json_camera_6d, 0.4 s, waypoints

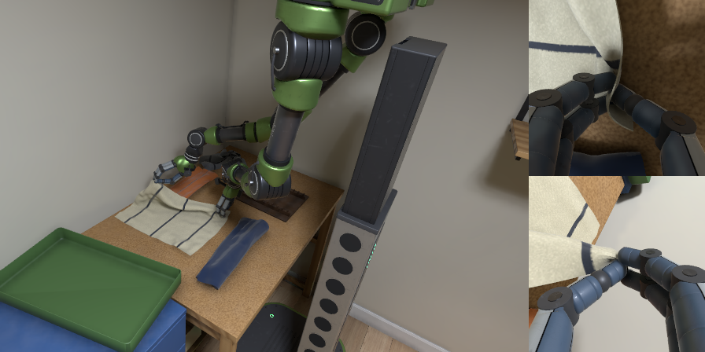R -413 18 1381, -84 54 -11, -34 -66 -67, 0, tips 0 0 143, 12 9 146, -12 10 147. L -171 150 1452, -39 84 37, 42 -20 89, 0, tips 0 1 144, 12 -8 145, -12 -6 147. Base. Camera 939, 13 -84 -52
{"right": {"position": [-0.413, 0.018, 1.381], "rotation": [0.431, 0.522, -0.736, -0.336, -0.663, -0.668], "gripper": 0.000, "thumb": [0.000, 0.000, 0.143], "index": [0.012, 0.009, 0.146], "middle": [-0.012, 0.010, 0.147]}, "left": {"position": [-0.171, 0.150, 1.452], "rotation": [-0.820, -0.502, 0.274, 0.419, -0.200, 0.886], "gripper": 0.000, "thumb": [0.000, 0.001, 0.144], "index": [0.012, -0.008, 0.145], "middle": [-0.012, -0.006, 0.147]}, "base": [0.000, 0.000, 0.000]}

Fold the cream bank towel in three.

{"right": {"position": [-0.412, 0.019, 1.382], "rotation": [0.432, 0.522, -0.735, -0.336, -0.663, -0.669], "gripper": 0.000, "thumb": [0.000, 0.018, 0.132], "index": [0.012, -0.007, 0.138], "middle": [-0.012, -0.009, 0.138]}, "left": {"position": [-0.170, 0.151, 1.455], "rotation": [-0.819, -0.501, 0.278, 0.424, -0.202, 0.883], "gripper": 0.000, "thumb": [0.000, -0.019, 0.132], "index": [0.012, 0.005, 0.139], "middle": [-0.012, 0.014, 0.137]}, "base": [0.000, 0.000, 0.000]}
